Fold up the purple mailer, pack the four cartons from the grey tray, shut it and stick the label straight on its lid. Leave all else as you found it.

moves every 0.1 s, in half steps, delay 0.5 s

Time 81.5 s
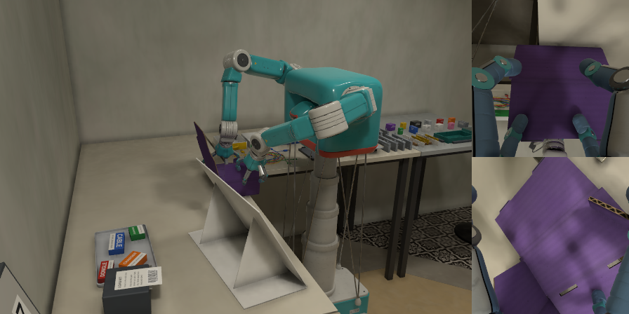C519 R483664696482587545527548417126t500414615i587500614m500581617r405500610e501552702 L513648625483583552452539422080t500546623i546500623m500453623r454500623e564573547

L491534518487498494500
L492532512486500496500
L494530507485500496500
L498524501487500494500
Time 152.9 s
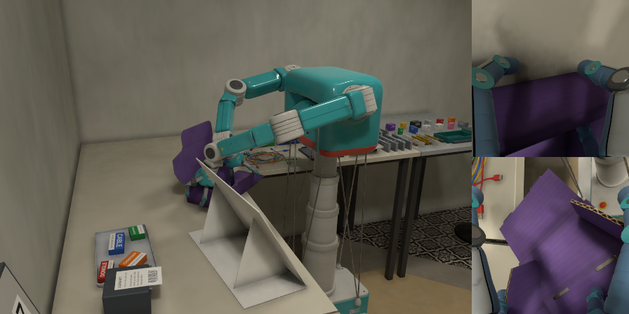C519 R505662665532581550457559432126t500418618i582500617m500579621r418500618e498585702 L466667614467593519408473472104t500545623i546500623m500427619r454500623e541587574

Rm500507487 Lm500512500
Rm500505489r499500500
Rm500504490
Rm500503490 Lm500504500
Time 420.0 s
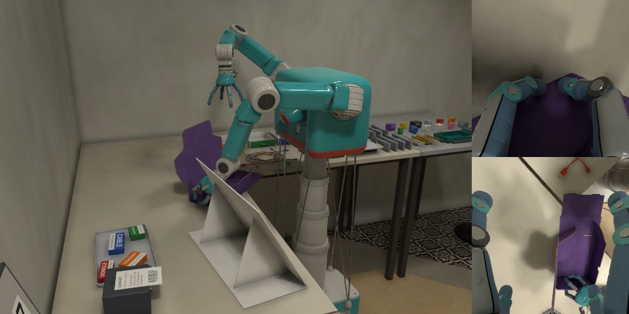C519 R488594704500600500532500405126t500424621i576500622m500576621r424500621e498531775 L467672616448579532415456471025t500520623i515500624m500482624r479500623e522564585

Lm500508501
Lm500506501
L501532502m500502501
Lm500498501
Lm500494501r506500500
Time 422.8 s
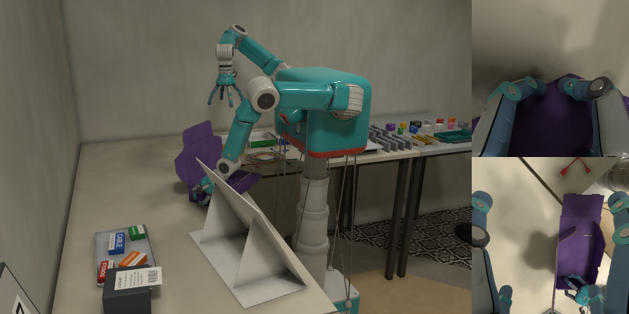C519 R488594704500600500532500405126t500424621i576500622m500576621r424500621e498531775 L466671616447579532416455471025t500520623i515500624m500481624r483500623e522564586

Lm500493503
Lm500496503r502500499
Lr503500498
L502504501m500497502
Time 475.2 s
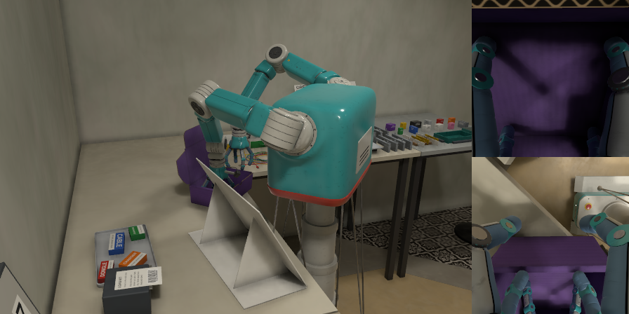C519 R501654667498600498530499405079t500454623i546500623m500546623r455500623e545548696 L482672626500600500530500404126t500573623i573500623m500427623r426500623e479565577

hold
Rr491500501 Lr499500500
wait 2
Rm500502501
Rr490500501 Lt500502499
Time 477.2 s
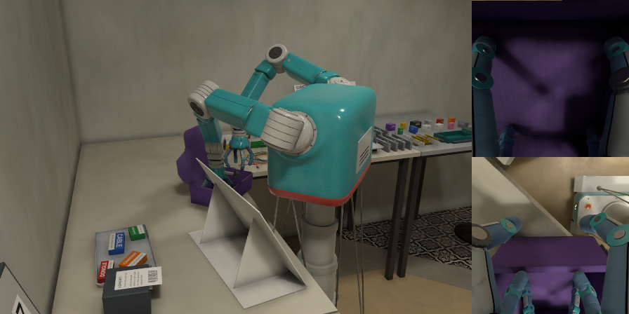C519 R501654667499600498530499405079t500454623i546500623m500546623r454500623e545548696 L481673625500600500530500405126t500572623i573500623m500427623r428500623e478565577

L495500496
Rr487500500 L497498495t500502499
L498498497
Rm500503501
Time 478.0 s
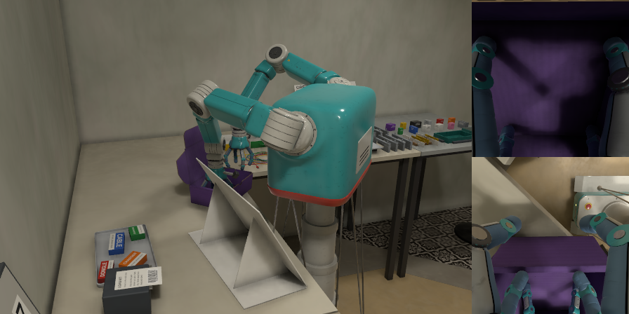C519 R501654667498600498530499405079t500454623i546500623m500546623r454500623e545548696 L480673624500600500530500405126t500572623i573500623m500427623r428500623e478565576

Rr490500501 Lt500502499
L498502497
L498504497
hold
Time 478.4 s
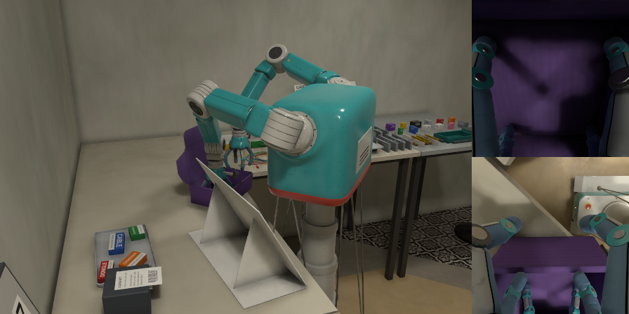C519 R501654668499600498530499405079t500454623i546500623m500547623r452500623e545548696 L480673624500600500530500405126t500572623i573500623m500427623r428500623e478565576

Rr491500501 L498504497t500503499
Lr499500499
hold
hold
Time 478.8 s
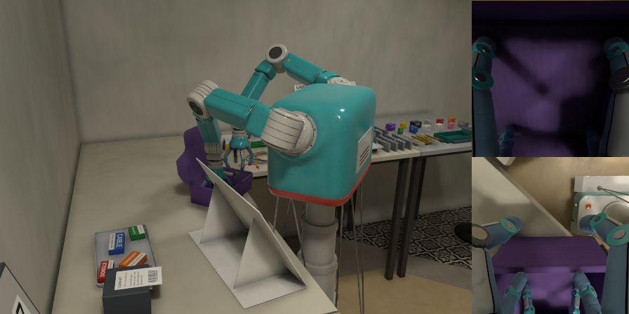C519 R501654668498600498530499405079t500454623i546500623m500547623r452500623e545548696 L480673624500600500530500405126t500572623i573500623m500427623r428500623e478565576

Rr492500501 L495500496
Lr498500500
L496498493
L495498491
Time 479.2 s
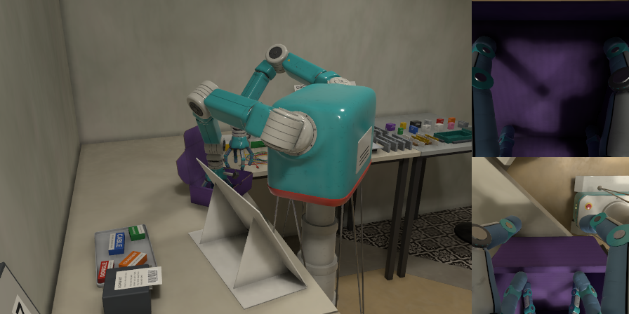C519 R501654668498600498530499405079t500454623i546500623m500547623r452500623e545548696 L480673624500600500530500405126t500572623i573500623m500427623r428500623e478566576

R503518501504500495500m500501501r493500501 Lt500504499
Rr496500501
Rm500500501 Lr497500499
Rr497500501 Lt500504498r497500498
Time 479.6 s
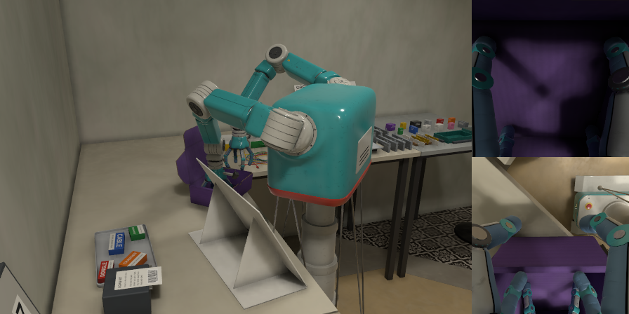C519 R501654667498600498530499405079t500454623i546500623m500547623r453500623e545548696 L480673624500600500530500405126t500572623i573500623m500427623r428500623e478566576

Rm500499501r498500501
L500500500t500505497
Rr499500501 L502500503r496500498
Rr500500501 L505498509
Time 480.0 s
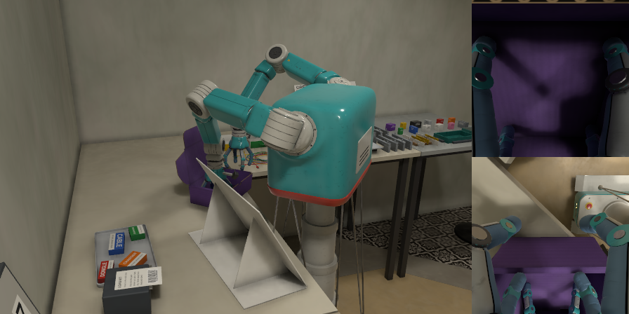C519 R501654667498600498530499405080t500454623i546500623m500548623r450500623e544548696 L480673624500600500530500405126t500572624i573500623m500427623r428500624e477565576

Rm500498501 L504498511r499500500
Rr501500501 L502498508r501500501
Lt500501500r502500501
Rr502500500 Lt500500501
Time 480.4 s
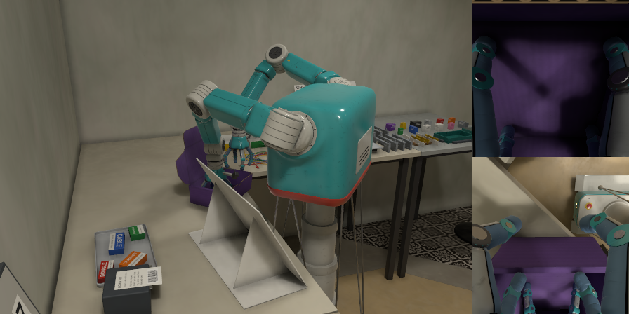C519 R501654667498600498530499405080t500454623i546500623m500548623r450500623e545548696 L480673624500600500530500405126t500574623i573500623m500427623r427500623e478565576

Rm500497501r503500500 Lt500499501
L500496500
Rr504500501 L499478498t500498500
Rm500496502r505500501 L496464498e500470496
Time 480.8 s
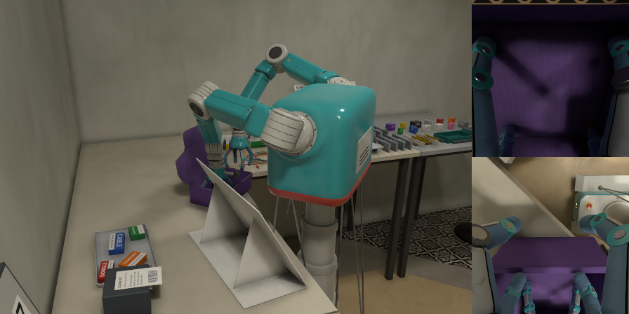C519 R501654667498600498530499405080t500454623i546500623m500548623r450500623e545548696 L481673625500600500530500405126t500576622i573500623m500427623r426500622e478566577

L496472493
Rr506500501 L495490491
Rr507500501 L495500491t500501500
Rm500495501 L495500491
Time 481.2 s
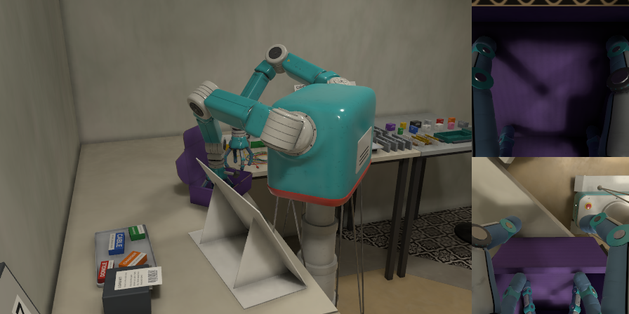C519 R501654667498600498531498405080t500454623i546500623m500548623r450500623e544548696 L481672625500600500530500405126t500574623i573500623m500427623r427500623e478566577

Rr508500501
Rr509500501
L495504496
Rr510500501 L495508496t500502499
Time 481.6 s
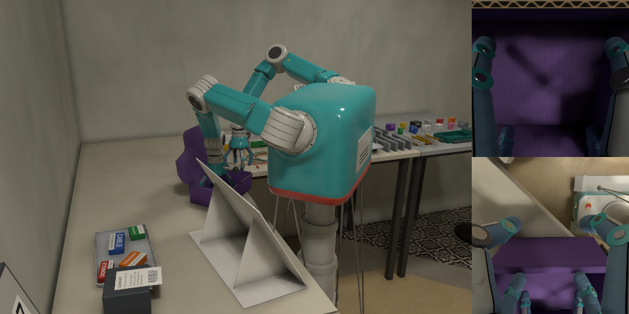C519 R501654667499600498531498405080t500454623i546500623m500548623r450500623e544548696 L480668624500600500530500405126t500572623i573500623m500427623r428500623e478561575

Rm500494501 L497510495
Rr511500500 L497510495t500503499r498500499
Rr512500500 L497512495r497500499
L497512495t500504499
Rm500493501r512500500 L497512495t500504498r496500499
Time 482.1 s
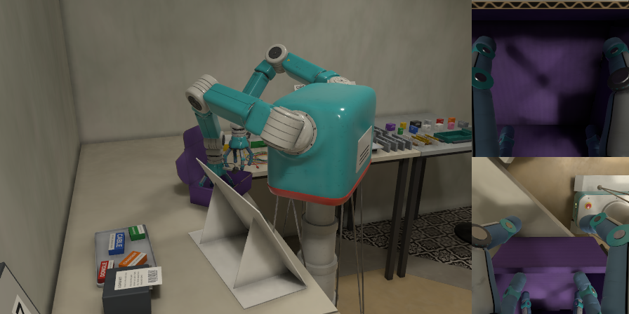C519 R501654667498600498531498405080t500454623i546500623m500548623r450500623e544548696 L480668623500600500530500405126t500571624i573500623m500427623r429500624e477561575

Rr512500500 L497512495t500504498
L497512495t500504498
Rr512500500 L496512493r496500498
Rm500493500r512500500
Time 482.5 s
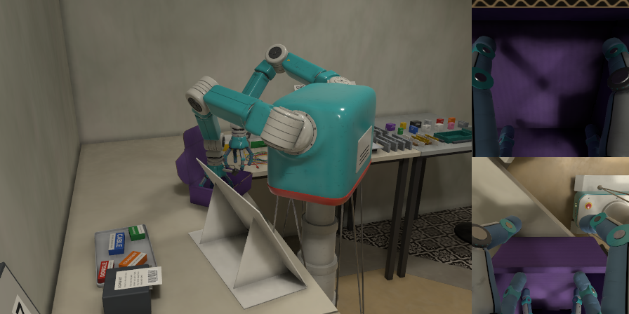C519 R501654667498600498531498405080t500454623i546500623m500547623r451500623e544548696 L480670623500600500530500405126t500571624i573500623m500427623r429500624e477562575

Rr512500500 Lt500504498
hold
Rr512500500 Lt500505498
Rm500493501 Lr495500498
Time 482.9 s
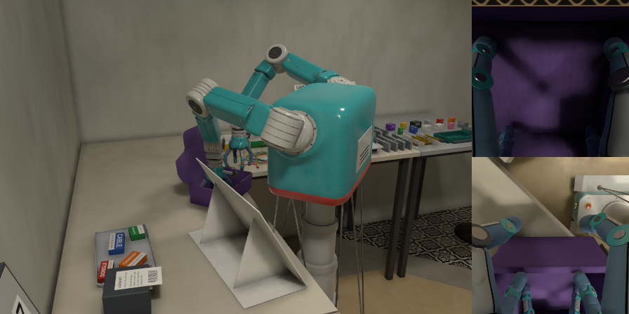C519 R501654667498600498531498405080t500454623i546500623m500547623r453500623e544548696 L480672623500600500530500405126t500572623i573500623m500427623r428500624e477564576

R508520505
R508524505e491520501
Re494526506 L495504491
R509524507 L494504490r495500497
L493504488
R509524507 L492506486t500506498r494500497
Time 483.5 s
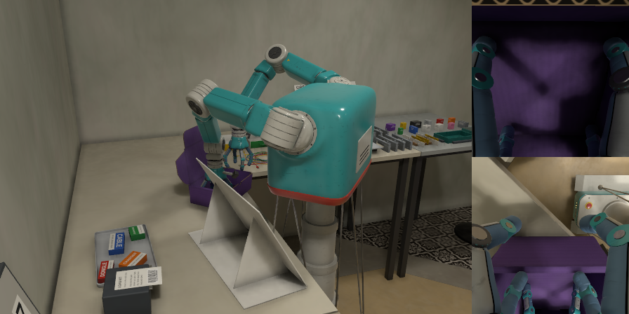C519 R501654667498600498531498405079t500454623i546500623m500547623r453500623e544548696 L480672623500600500530500405126t500572623i573500623m500427623r428500624e477564576

Rr512500501
hold
Rm500492502 Lr493500497
Lt500507497
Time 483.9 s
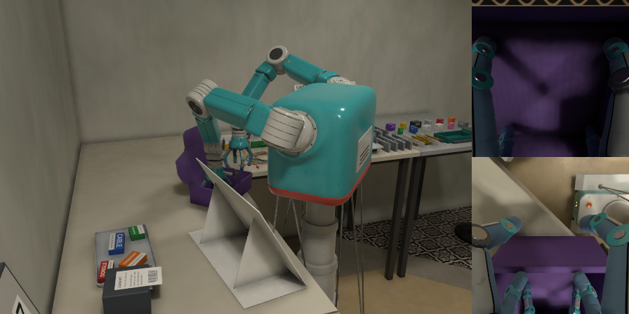C519 R501654667498600497531498405079t500454623i546500623m500547623r453500623e545550698 L480672623500600500530500405126t500572623i573500623m500427623r428500623e477564575

hold
Rm500492501
Rr512500500 Lt500507496r492500497
hold
hold
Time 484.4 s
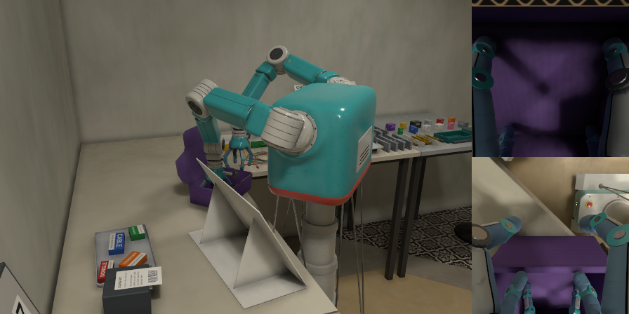C519 R501654667497600497531498405079t500454623i546500623m500547623r454500623e546550698 L480672623500600500530500405126t500572624i573500623m500427623r428500623e477564575

R508524505 L492506491t500508496
R507522503 L493504492r492500496
R505520501 L495504496
L498502497
R505520501 Lr492500496
L498500497
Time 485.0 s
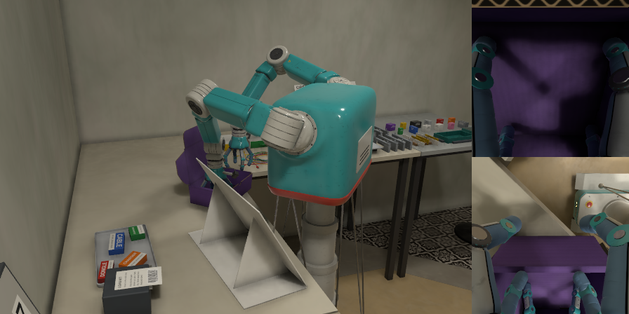C519 R501654667497600497531498405079t500454623i546500623m500547623r454500623e546550698 L480672623500600500530500405126t500572623i573500623m500427623r428500624e477564575

hold
Lt500506498
Lt500504499m500501499r503500500
Lm500509502r506500501
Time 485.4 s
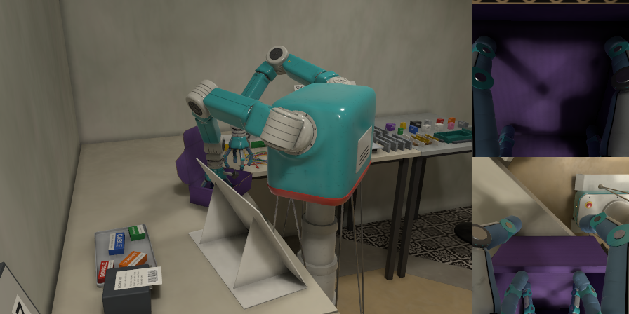C519 R501654667498600497531498405079t500454623i546500623m500546623r454500623e545550698 L480673624500600500530500405126t500573622i573500623m500427623r427500623e477565576

Rr511500499 Lm500514504r505500501
Lm500515504
Lt500504498m500513502
Rr508500500
Rr506500501 Lm500506499
Rr504500501 L498500497500502500500m500506499
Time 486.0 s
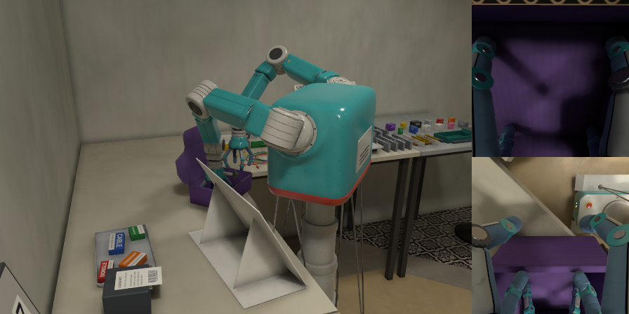C519 R501654667498600498531498405079t500454623i546500623m500546623r454500623e545550698 L480673624500600500530500405126t500574623i573500623m500430623r429500623e477565576

Rm500494501 Lm500506499
Rr503500501 Lm500507499
Rr502500501 Lm500507498
Rr501500501 Lm500506498
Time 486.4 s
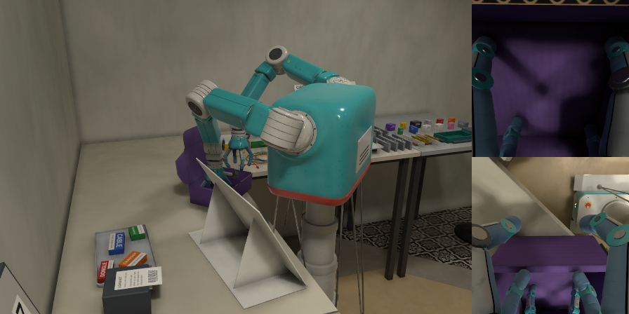C519 R501654667499600497531498405078t500454623i546500623m500545623r458500622e545550698 L480673624500600500531500405113t500573623i573500623m500446627r431500623e477565576

Rm500495501r500500501 Lm500505498
Rr499500502
Rr498500502 Le488514491
Rr497500502 Le475524478
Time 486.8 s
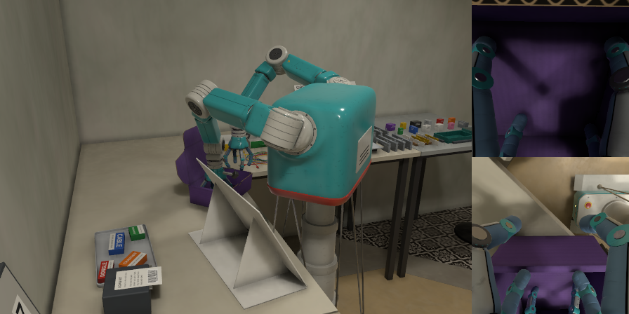C519 R501654667498600497530498405078t500454623i546500623m500545623r458500623e545550698 L480673623500600500531500405107t500573623i573500623m500453626r431500623e477565575

Rr496500502 Le467536468
Rm500496501r495500501e488508491 Le467544464
Rr494500501 Le471548466
Rr493500501 Le473552463
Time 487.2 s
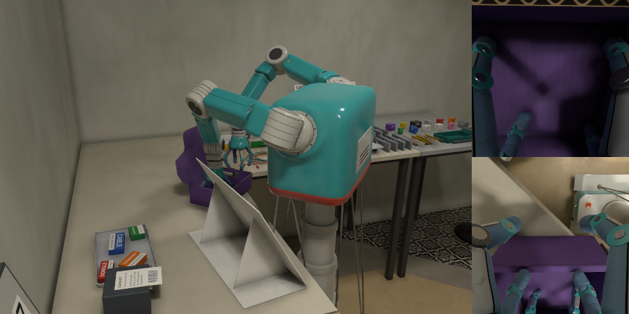C519 R501654667498600497530498405078t500454623i546500623m500545623r458500623e545550697 L480673623500600500531500405099t500573623i573500623m500460623r431500623e476566574

Rr492500501e488514495 L496500498e477556465
Rm500497501r491500501 L496496498502502503500e484540472
Rr490500501 L499488498503504510500e492508486
L503482501506504515500
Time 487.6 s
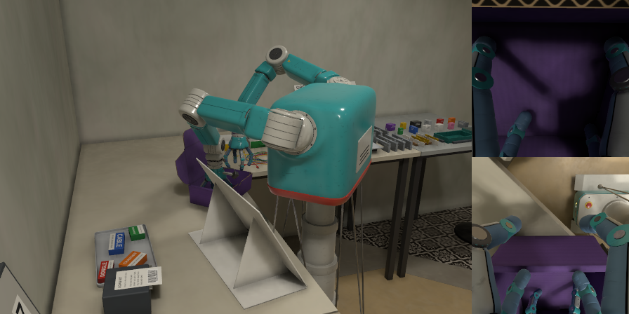C519 R501654667498600497530498405078t500454623i546500623m500545623r458500623e545550697 L480673623500600500530500405099t500573623i573500623m500460623r431500623e470574568

Rr489500502 L504480502507504516500
Rr488500502 L504478502508506521500
Rm500498502r487500502 L504474500508504525500
Rr486500501 L505470497510502529500
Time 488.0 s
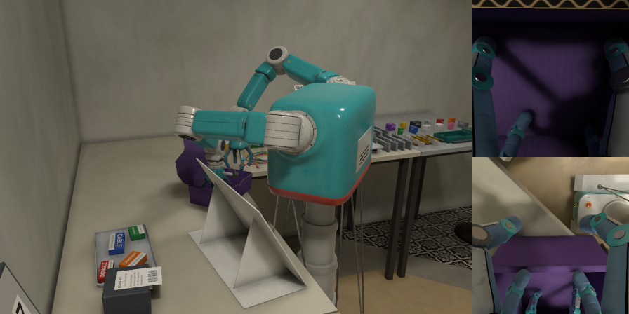C519 R501654667498600497530498405078t500454623i546500623m500545623r458500623e545550698 L480672624499600501530501405099t500573623i573500623m500460623r431500623e466582563

Rr485500501 L505468497511502531500
Rr484500501 L505470497511502531500
Rm500499501r483500500 L505470497511500531500
Rr483500500 L505474497510500524500e516478519
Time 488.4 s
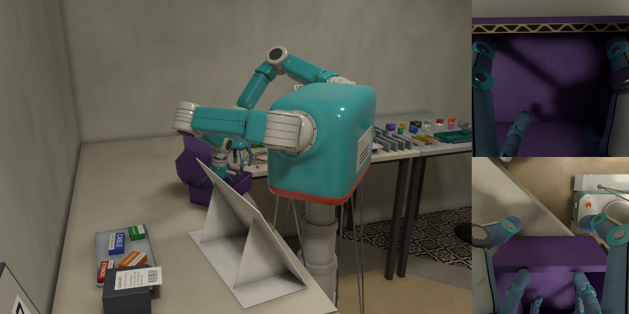C519 R501654667498600498530498405078t500454623i546500623m500545623r458500623e545550698 L481668624484598508526512404101t500574622i573500623m500460623r431500623e467575564

Rr482500500 L502486499505502513500e513484513
Rm500499501 Le506494506
hold
L497500499497500499500
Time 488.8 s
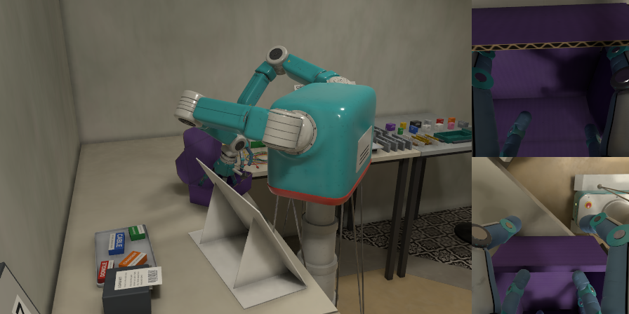C519 R501654667498600497530498405078t500454623i546500623m500545623r457500623e545550698 L482661624462591517521526406100t500574622i573500623m500460623r431500623e470569567

Rm500499501
hold
Rr488500500 Lr508500501
Lr515500503
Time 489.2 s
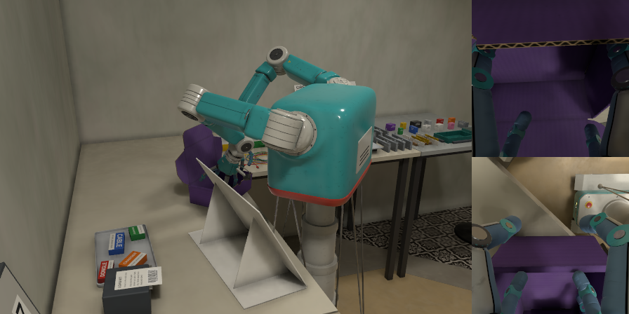C519 R501654667498600498530498404078t500454623i546500623m500546623r453500623e545550698 L482658624454586521518532407101t500575622i573500623m500460623r431500623e471566569

Lr515500503
Rr489500500 Lr513500501
Lr509500500
Rm500500501 Lr507500499
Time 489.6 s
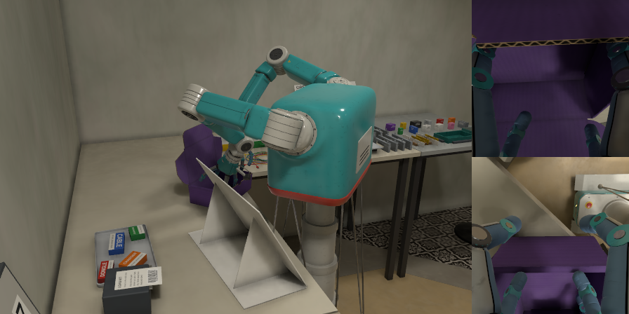C519 R501654667498600498530498404079t500454623i546500623m500546623r452500623e545550698 L482658624454586520518532407101t500575622i573500623m500460623r433500624e471566569

Rr490500500 Lr507500499
Lr506500498
Lr506500498
hold
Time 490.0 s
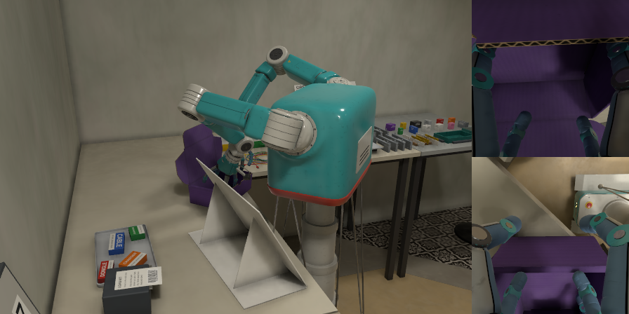C519 R501654667498600498530498405079t500454623i546500623m500546623r452500623e545550698 L482658624454586520518532407101t500574622i573500623m500460623r449500626e471566569

Rr491500501
hold
hold
Rr492500501 L491496496503488498500
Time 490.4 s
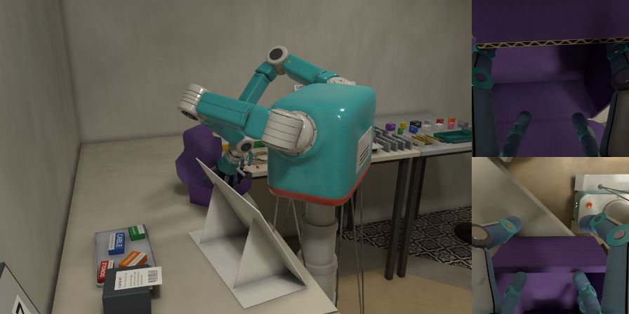C519 R501654667498600498530498405079t500454623i546500623m500546623r452500623e545550698 L482658624454586520518532407101t500574622i573500623m500460623r458500624e471566569

L484490493510476497500
L482490492511472496500
L480490491510472494500
Rr493500501 L482492490510472494500
L484494489511476496500
L486494488511478496500
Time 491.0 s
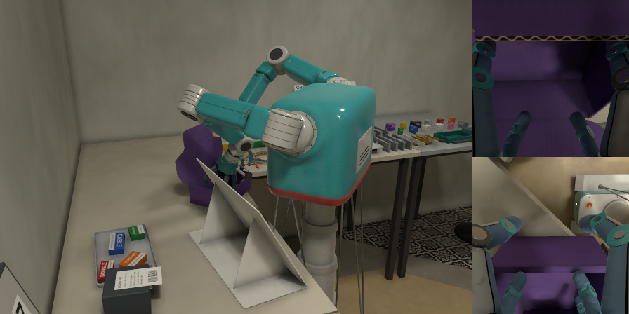C519 R501654667498600498530498405079t500454623i546500623m500546623r452500623e545550698 L481658623453586520525534409101t500574622i573500623m500460623r459500623e471567569

Rm500500502 L486496488510478494500
Rr494500501 L490500492505486497500
L496504498
L499506498
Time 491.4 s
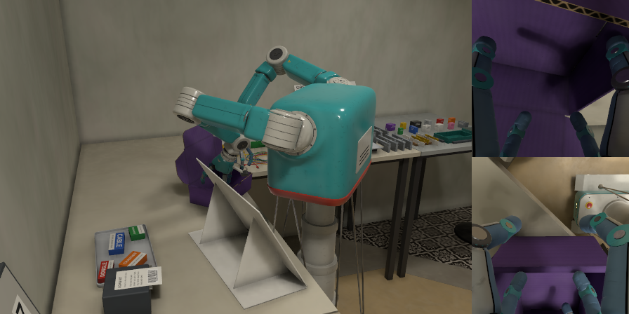C519 R501654667498600498530499405079t500454623i546500623m500546623r452500623e545550698 L477656621453586518546542422101t500575622i573500623m500460623r459500623e467568564

L499502498500502500500
Rm500501501r495500501
hold
L500502500
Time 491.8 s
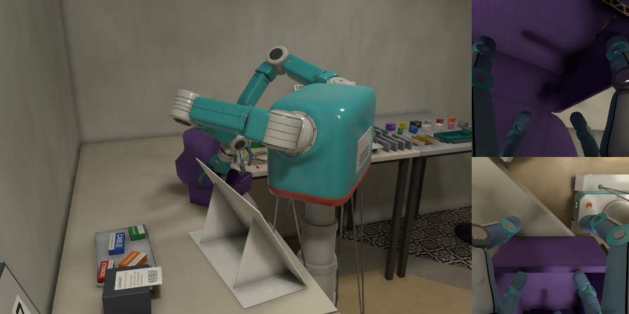C519 R501654667498600498530498405079t500454623i546500623m500546623r452500623e545550698 L475656619453586517555545430101t500575622i573500623m500460623r459500623e465569561

L500506500496504500500
Rr496500501 L501510502496508500500
L501510502497506502500
L500510500
L497510499
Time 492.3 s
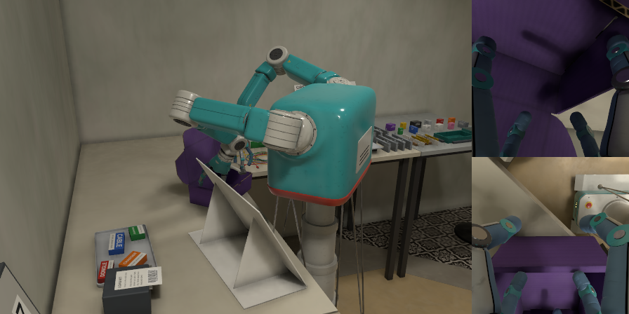C519 R501654667498600498530498405079t500454623i546500623m500546623r452500623e545550698 L475656619453586518555545430102t500575622i573500623m500460623r459500623e465569561

Rr497500501 L497512499
L497514499r502500500
L497514499r505500501
L499516498r509500501
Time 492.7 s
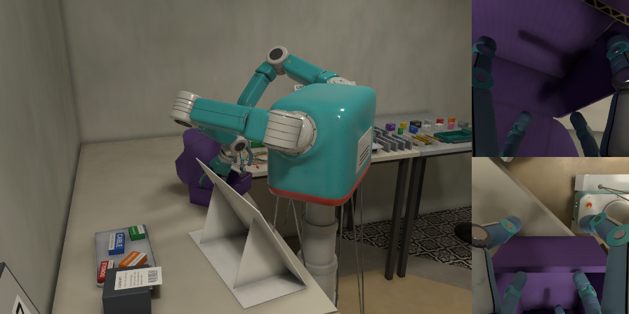C519 R501654667498600498530498405079t500454623i546500623m500546623r452500623e545550698 L475658620453586518553544428102t500575622i573500623m500460623r459500623e466571562

Rr498500500 L499518498r513500501
L498518497r514500501
hold
hold
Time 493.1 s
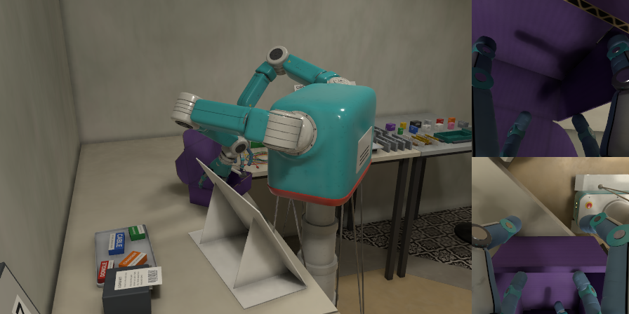C519 R501654667498600498530498405079t500454623i546500623m500546623r452500623e545550698 L475659620452586517553544428102t500576622i573500623m500460623r455500623e466571562

Rr499500501 L496510498r507500500
L498500497r510500499e494494494
L499492498r513500498e494488490
Rm500502501r500500501 L497486499r516500497e494488490
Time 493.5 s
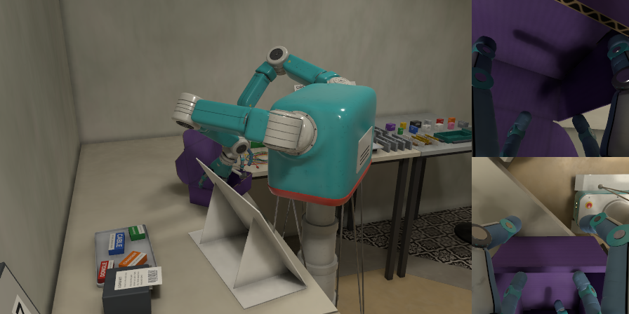C519 R501654667498600498530498405079t500454623i546500623m500546623r452500623e545551698 L475659620451585517553545428102t500576622i573500623m500460623r455500623e467572563

Re487508489 L501484502r516500497e497488495
L502488503e499492498
Rm500501502r500500502e489512493 L501492506r496500501e500494504
Rr501500502 L502496508r490500502
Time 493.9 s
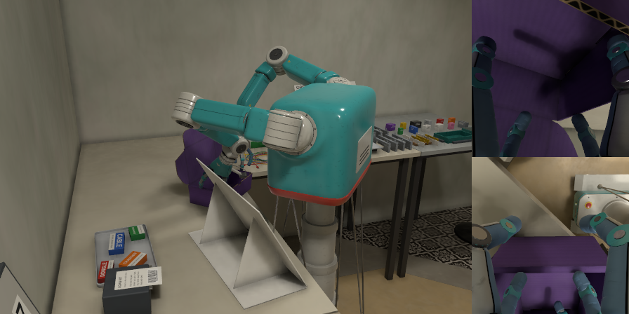C519 R501654667498600498530498405079t500454623i546500623m500546623r452500623e545550698 L475658620452586517553544428102t500575622i573500623m500460623r457500623e466571563

L505498509r489500502
L503496510r492500501
L501498506r496500501
Rr501500501 L502500503
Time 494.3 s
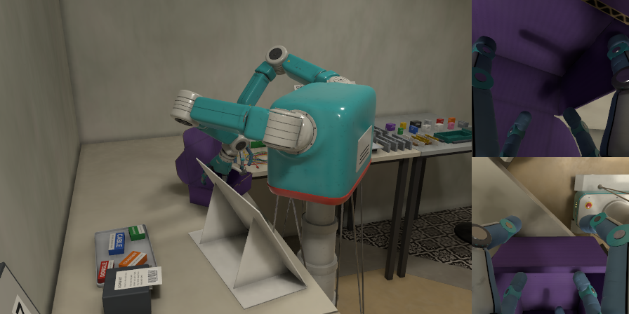C519 R501654667498600498530498405079t500454623i546500623m500546623r452500623e545550698 L476656620452586518553544428103t500576622i573500623m500460623r471500620e466569562

hold
Rr502500501
hold
L496500498500502500500
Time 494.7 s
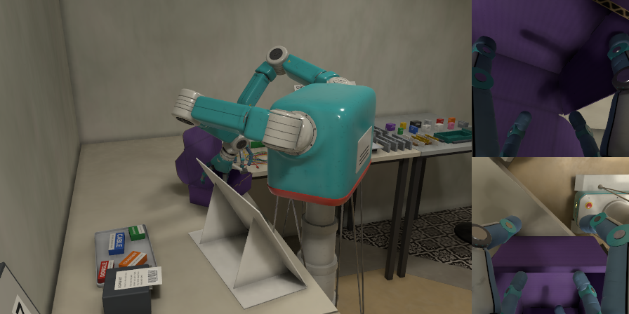C519 R501654667498600498530498405079t500454623i546500623m500546623r453500623e545550698 L476656622452586517553544427103t500577621i573500623m500460623r460500623e467569564

L495502496
L494502494498504501500
L494502494
Rr503500501 L494502494498504501500
L495502496
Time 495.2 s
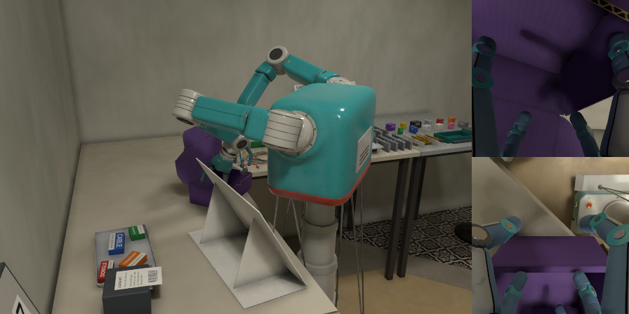C519 R501654667498600498530498405079t500454623i546500623m500546623r453500623e545550698 L477656622453586518553544427103t500577621i573500623m500460623r459500623e467569564

L496502498498502501500
hold
hold
L495504499
